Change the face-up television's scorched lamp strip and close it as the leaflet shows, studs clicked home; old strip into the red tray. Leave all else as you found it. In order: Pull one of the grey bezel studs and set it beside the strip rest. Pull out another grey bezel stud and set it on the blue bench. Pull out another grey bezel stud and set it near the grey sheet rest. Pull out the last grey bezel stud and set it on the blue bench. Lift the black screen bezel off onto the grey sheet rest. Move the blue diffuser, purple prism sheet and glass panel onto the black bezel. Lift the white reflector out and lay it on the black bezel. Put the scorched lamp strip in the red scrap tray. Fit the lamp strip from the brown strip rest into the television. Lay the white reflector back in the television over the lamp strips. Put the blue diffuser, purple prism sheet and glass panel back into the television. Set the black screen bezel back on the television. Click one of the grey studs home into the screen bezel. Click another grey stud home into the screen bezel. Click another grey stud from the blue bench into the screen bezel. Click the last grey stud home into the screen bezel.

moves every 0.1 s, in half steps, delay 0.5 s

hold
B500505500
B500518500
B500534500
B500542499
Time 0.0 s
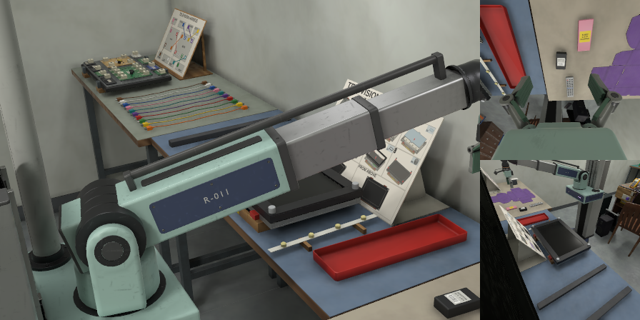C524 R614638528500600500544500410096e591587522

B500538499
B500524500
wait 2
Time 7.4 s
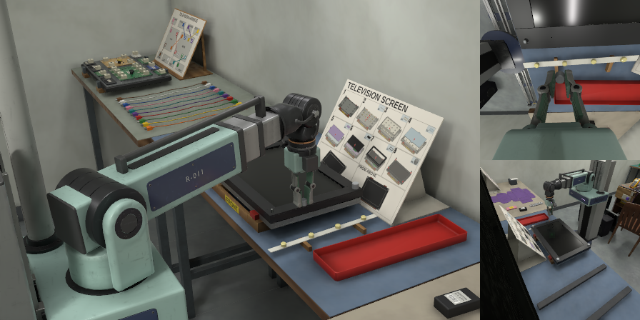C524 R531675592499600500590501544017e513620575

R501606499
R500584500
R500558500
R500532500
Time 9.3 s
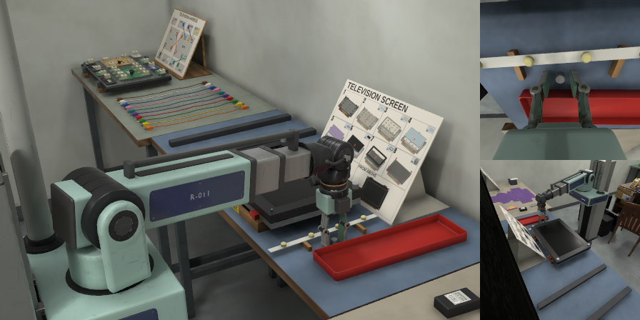C524 R543699588500600499590501544036e524638573

R552460603
R564484626
R569494637
R569498640501500499500
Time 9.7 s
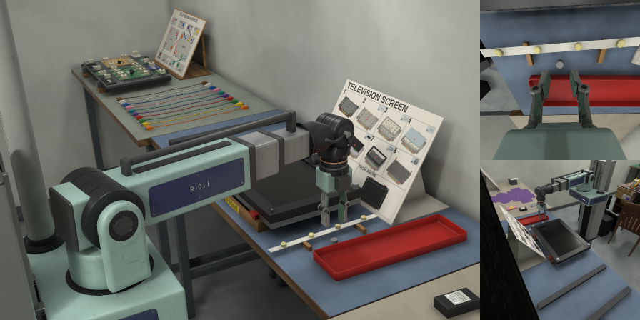C524 R544682589500600499590500544036e524623574

R567504634
R552524609
R537542576
R520548542
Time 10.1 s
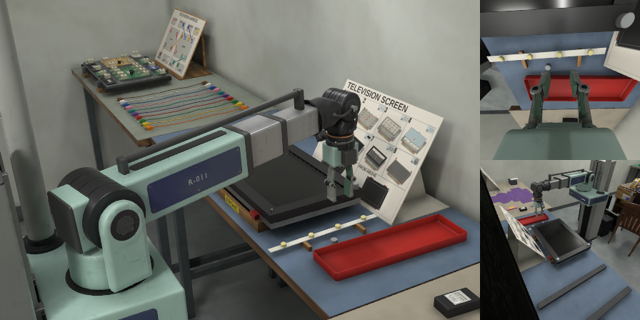C524 R551675604500600499590501544036e534619591

R508542520
R503526506
hold
hold
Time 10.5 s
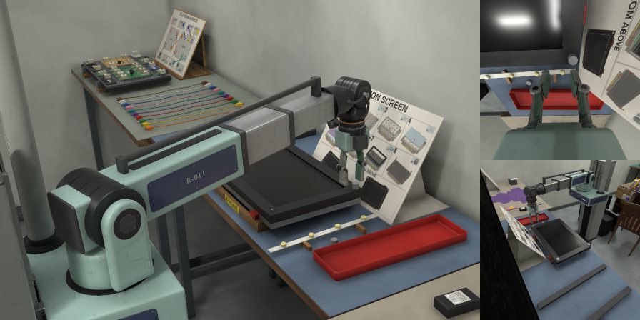C524 R560676623500600499590500544036e543621608

hold
R500500500500500500464
hold
hold
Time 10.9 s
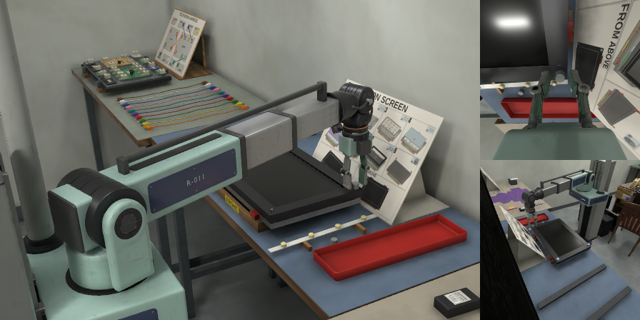C524 R562682627500600500590500544036e544626610

hold
hold
hold
hold
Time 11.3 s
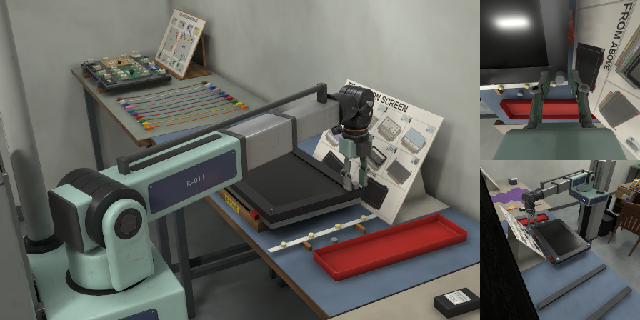C524 R562683627500600500590500544027e544626610

hold
R500492500
R500482500
R500468500
R497454506
R482456535
R463472574
R443484608
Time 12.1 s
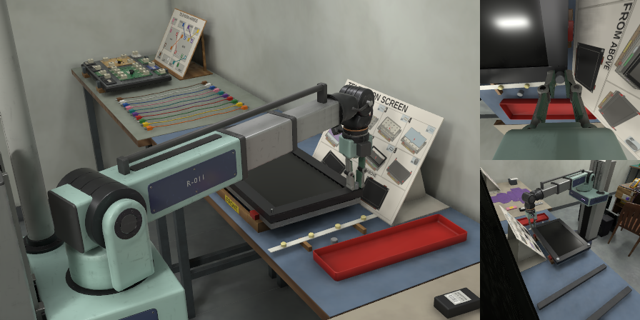C524 R562683627500600500590500544017e544626610

R432492627
R429498636
R428500640501500501500
R427500641
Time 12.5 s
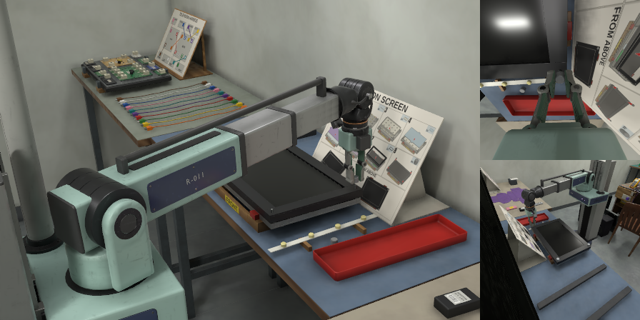C524 R561677629500600500590500544017e542620613

R425500643
R425500643
R425500643
R425500643
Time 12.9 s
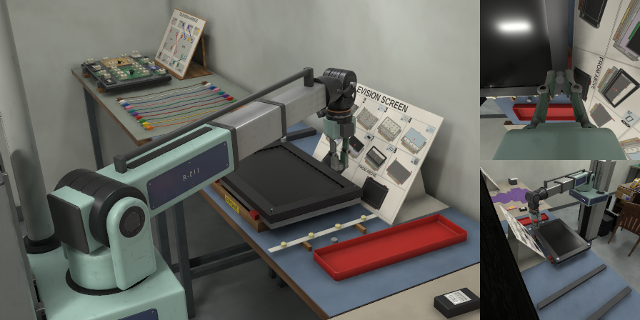C524 R551675648501600499590500544017e534619631

R425500643
R427500641
R427500641
R427500641
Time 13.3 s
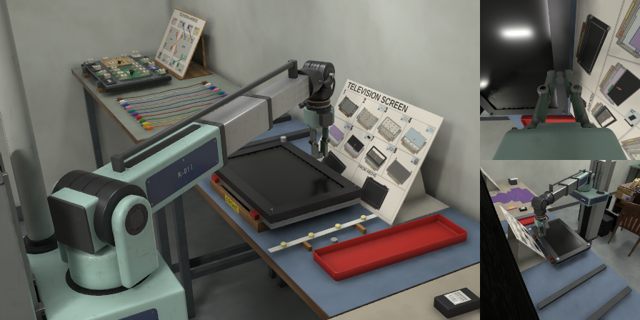C524 R540675669500600500590500544017e525619651

R425500643
R425500643
R428504640
R438520622
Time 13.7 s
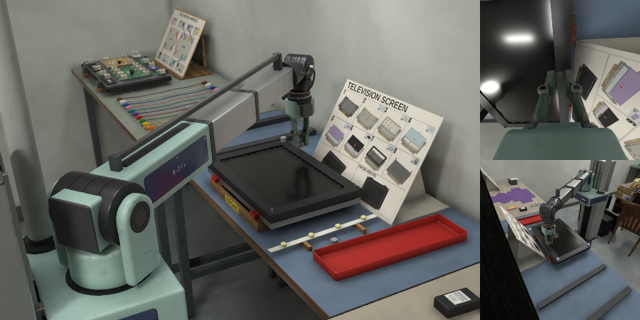C524 R528675691500600500590500544017e515619672

R449542596
R468574561
R483598531
R493612513
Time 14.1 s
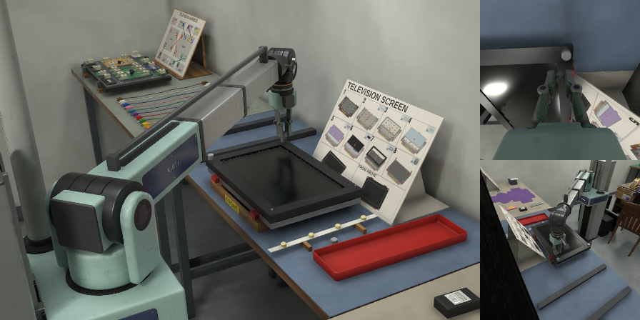C524 R517675713500600500590500544017e506619692

R497612503
R499588501
R500562500
R500534500
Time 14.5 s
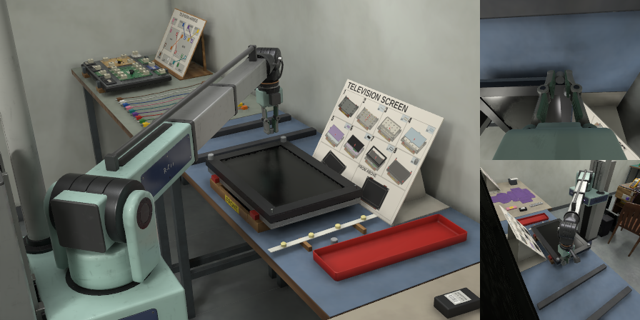C524 R509682727500600500590500544017e501627704

R500516500500500500519
hold
hold
hold
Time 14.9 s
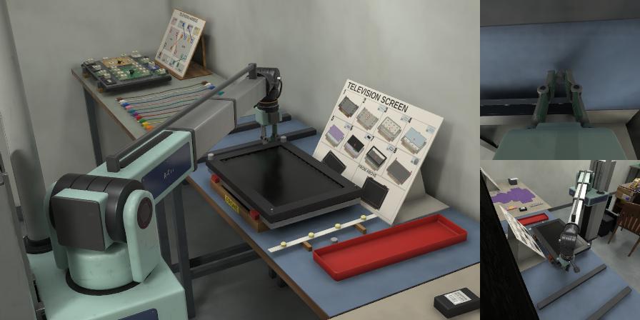C524 R509698728500600500590500544017e500640704

hold
hold
R500474500
R500444500
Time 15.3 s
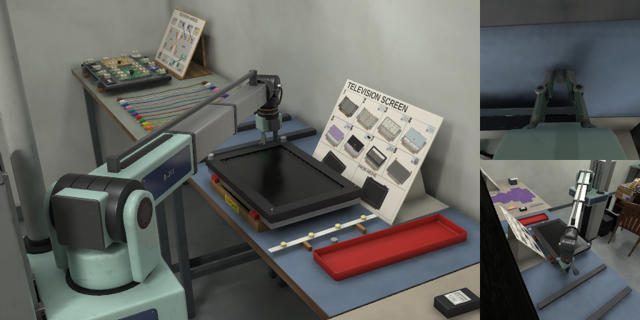C524 R508701728500600500590500544036e500642704

R500406500
R501382496
R510378487
R521388473
R542422446
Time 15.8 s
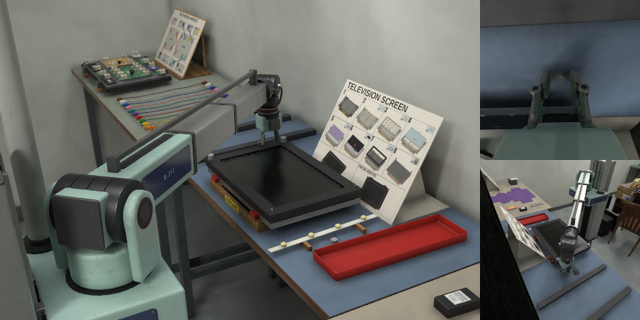C524 R509698728500600500590500544036e500640704

R557460426
R555502431
R541536448
R521546473
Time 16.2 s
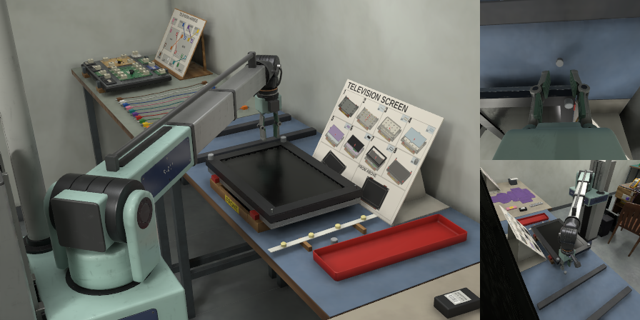C524 R510680727500600500590500544036e501624703

R510542487
R504524496
hold
R500506500
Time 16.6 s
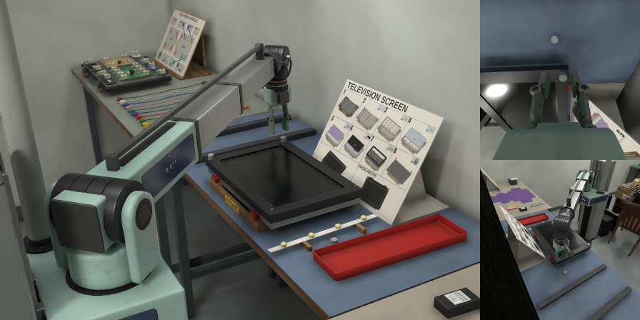C524 R517677717500600500590500544036e508621694

hold
R500502500500500500464
hold
R500500500
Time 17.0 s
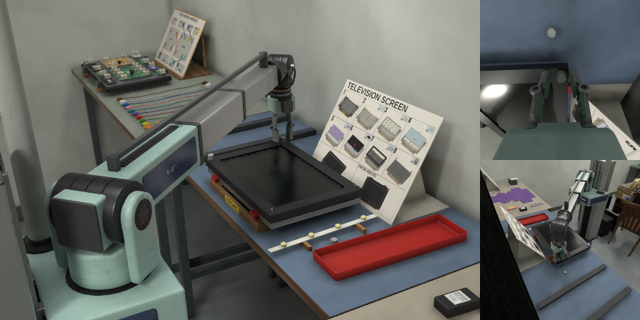C524 R519682715500600500590500544036e509625692

hold
hold
hold
hold
hold
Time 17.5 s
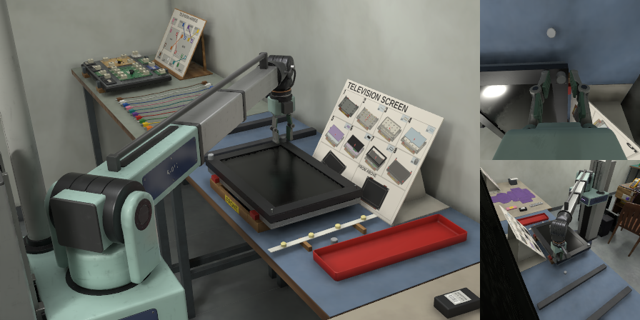C524 R519683715500600500590500544033e509626692

R496490499
R496480499
R496466499
R493452504
R473448530
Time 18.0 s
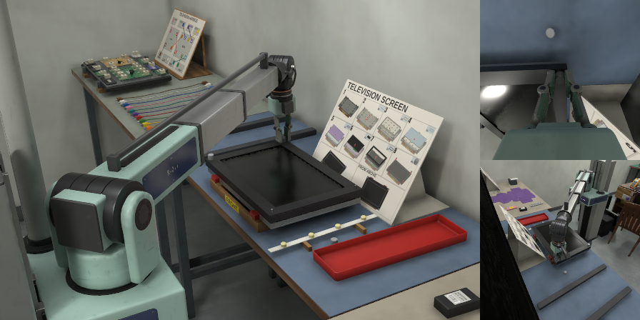C524 R519683716500600500590500544017e509626692

R453470564
R434486595
R421496608
R428520598
R445548575
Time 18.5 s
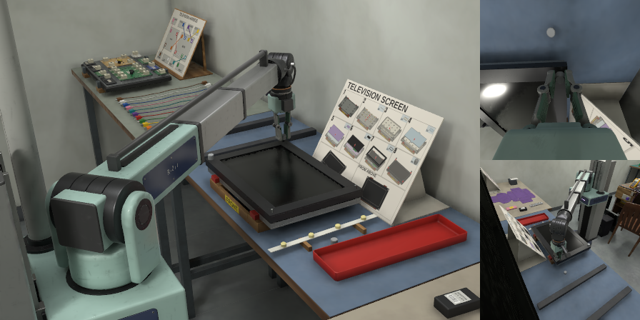C524 R518678715500600500590500544017e508621693

R466578545
R483600523
R492610508
R497608503
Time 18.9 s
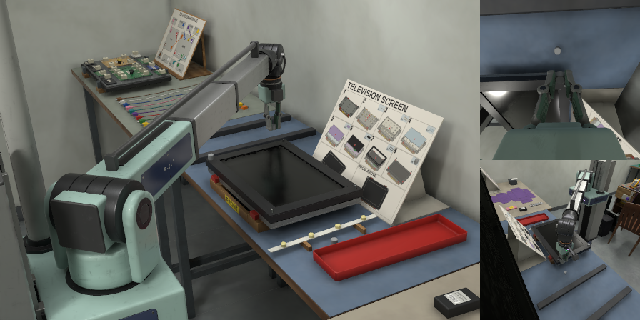C524 R509675729500600500590500544017e499620707

R500584500
R500558500
R500532500
R499516499500500500519
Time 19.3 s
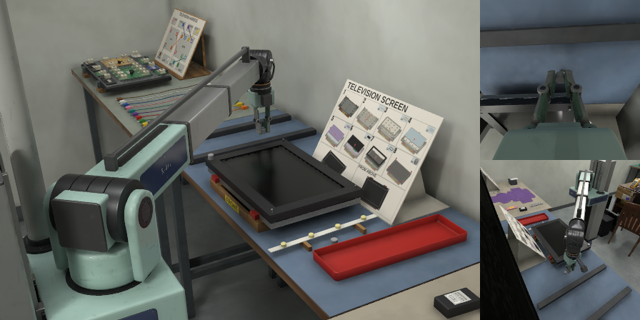C524 R503687736500600500590500544017e495632712

R500506500
hold
hold
hold
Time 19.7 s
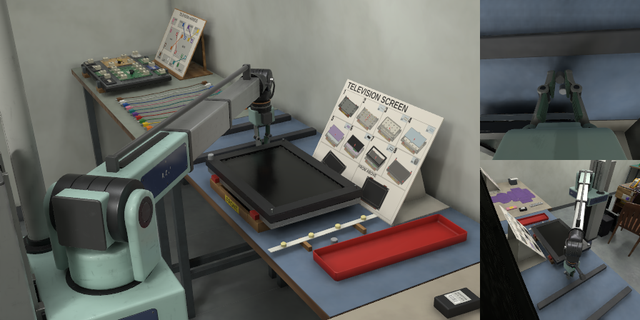C524 R503700736500600500590500544017e495642713

hold
R500472500
R500442500
R500404500
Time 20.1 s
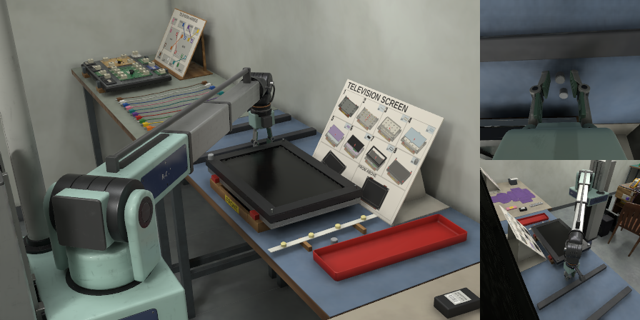C524 R503701736500600500590500544036e495642713

R497380497
R490378487
R476390470
R453422445
R432456421
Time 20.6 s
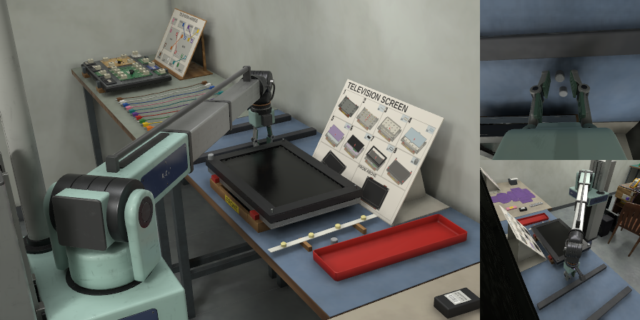C524 R503696736500600500590500544036e495636713

R415480401
R407492390
R404498387
R402500386
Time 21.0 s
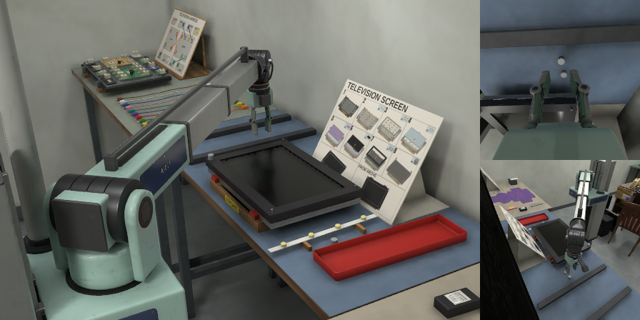C524 R501679734500600500590500544036e493621709

R404500384
R404500384
R402500386
R408504391
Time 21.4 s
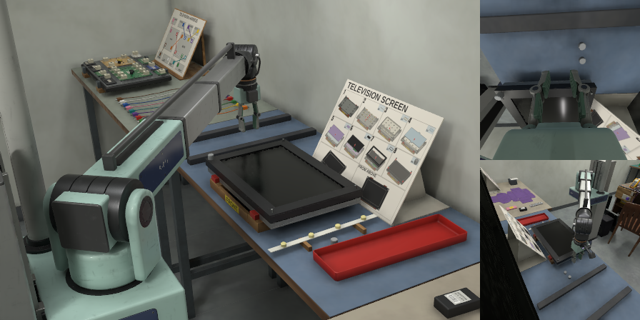C524 R489675719500600500590500544036e480619693

R426524415
R450544442
R476550470
R490542487
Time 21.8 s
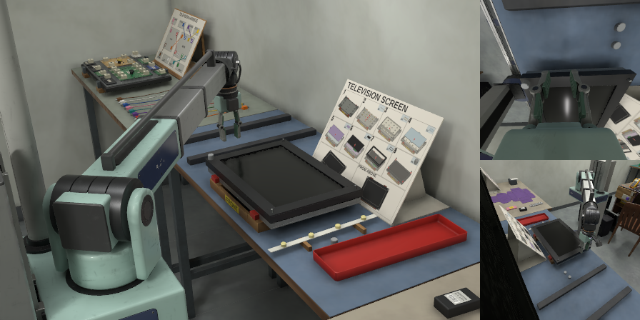C524 R474675702500600500590500544036e467619675

R496524496
hold
hold
R500502500
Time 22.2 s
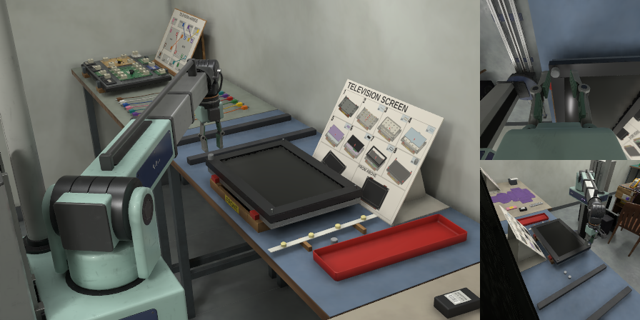C524 R463678689500600500590500544036e458623664

R500500500500500500464
hold
R500500500
hold
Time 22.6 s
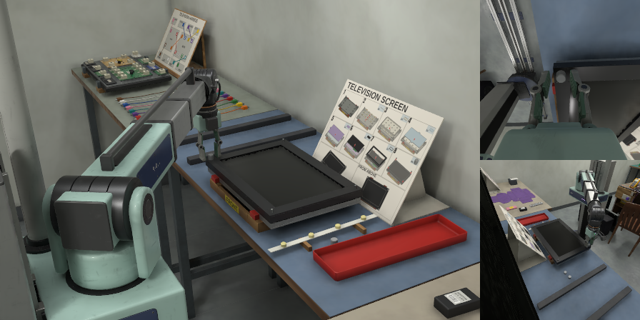C524 R463682688500600500590500544036e458626663

hold
hold
hold
hold
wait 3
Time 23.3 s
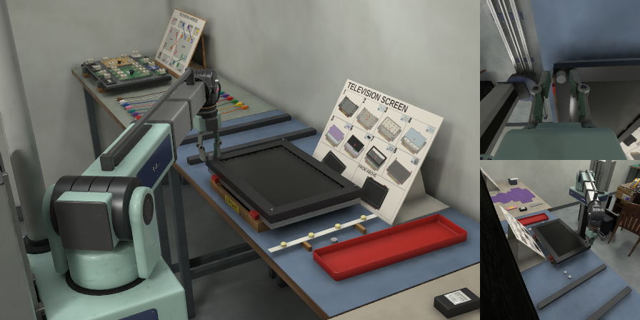C524 R463682688500600500590500544019e458626663

hold
R496492499
R496482499
R496468499
R493454504
R480454534
R468474569
R462504583
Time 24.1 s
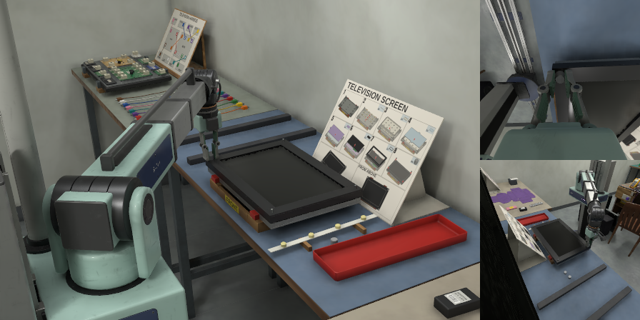C524 R463682688500600500590500544017e458625663

R465538578
R476574552
R486600528
R494610511
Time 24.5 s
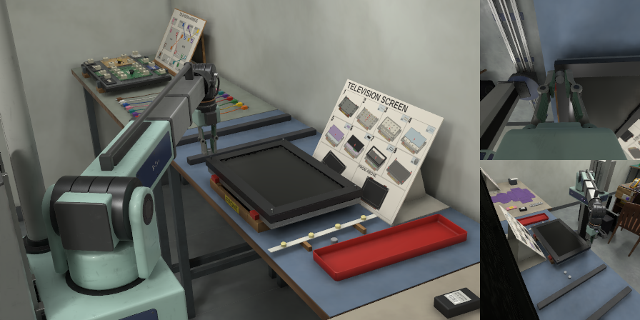C524 R462677689500600500590500544017e457621664

R499608501
R500586500
R500560500
R500534500
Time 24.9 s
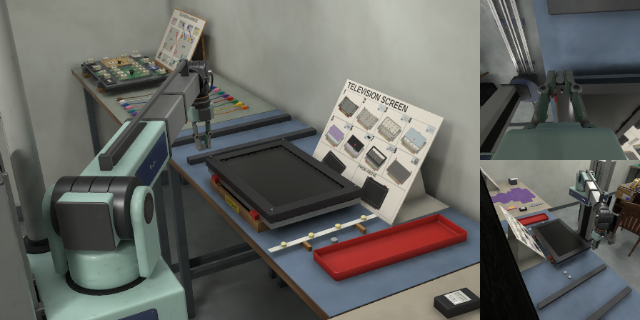C524 R456680700500600500590500544017e453624676

R500514500500500500519
R500506500
hold
hold
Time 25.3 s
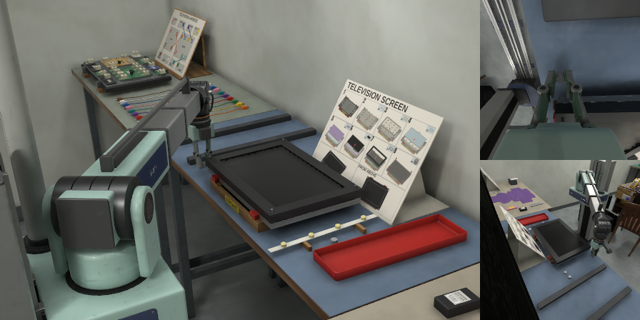C524 R456698702500600500590500544017e452640677

hold
hold
R500472500
R500442500
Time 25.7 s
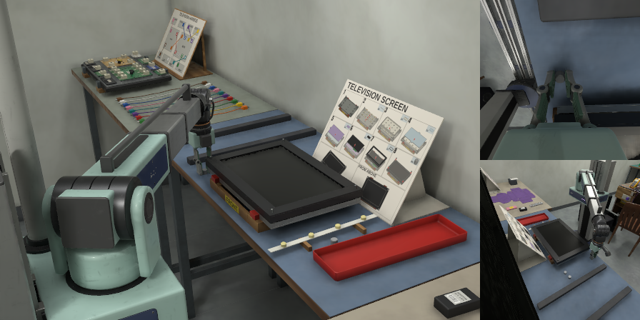C524 R456701702500600500590500544034e452642677

R500402500
R503378497
R510378482
R520392460500500500512
R537428426
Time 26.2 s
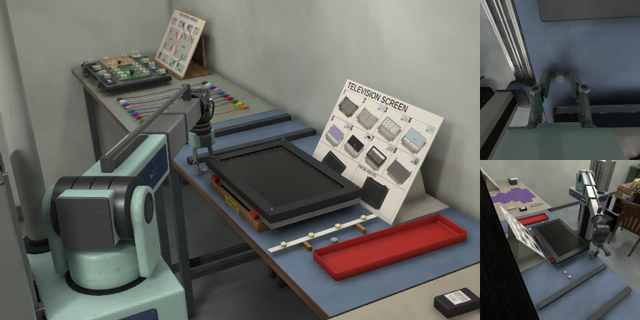C524 R456699702500600500590500544036e452639677

R551460398
R561482377
R565494367
R568498364
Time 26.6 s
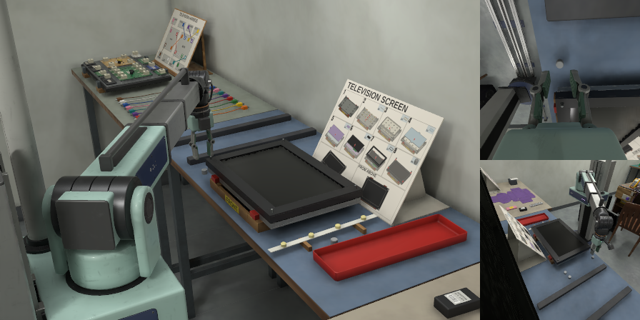C524 R456682701500600500590500544036e453624675

R568500364
R569500363
R569500363
R568502364
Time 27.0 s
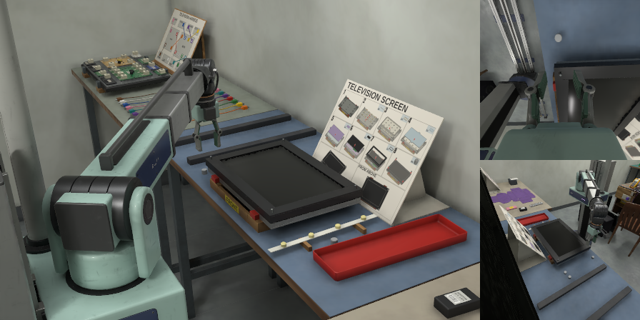C524 R464675686500600500590500544048e460619659

R564508371
R548528401
R531550435
R516554467
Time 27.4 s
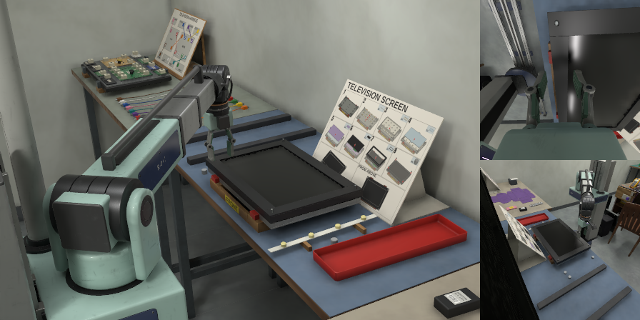C524 R475675665500600500590500544048e469619638

R506546486
R501526496
hold
hold
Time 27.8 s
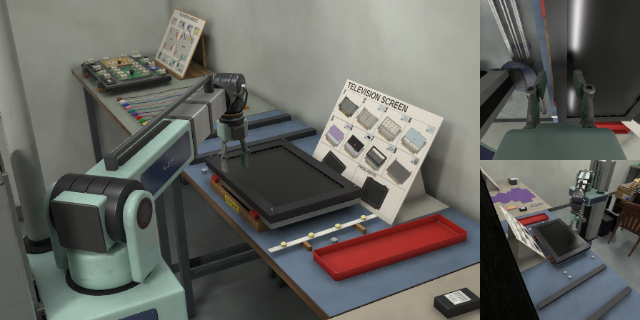C524 R484677647500600501590500544048e476622622

hold
R500500500500500500460
R500500500500500500460
R500500500500500500460
